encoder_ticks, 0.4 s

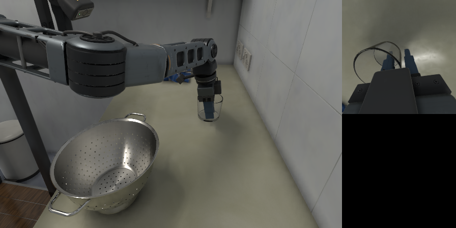R joints 19 85 -97 87 -103 75 -110, 905 234 42, 18 7 -98, 0 -100 -7, 27. Torso joints 229. Camera 910 -458 448, -18 84 -52, 98 20 -1
2270,3018,944,3040,879,2903,801,27,229

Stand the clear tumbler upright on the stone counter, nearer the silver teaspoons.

2273,3023,946,3046,879,2904,805,28,230
